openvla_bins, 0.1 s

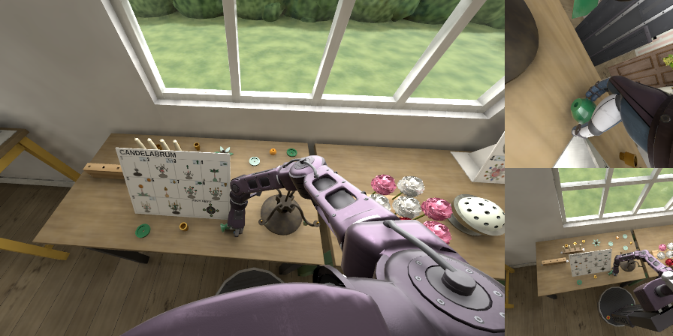R -64 227 737, -26 46 85, 7 89 -46, 58, tips 12 4 105, 20 75 106, 5 75 105, -8 33 56, -18 33 50. Base. Camera 761, 0 -57 -82

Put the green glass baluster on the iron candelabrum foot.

128 128 128 128 128 128 141 128 136 128 128 119 128 128 118 128 128 128 128 128 128 128 128 128 128
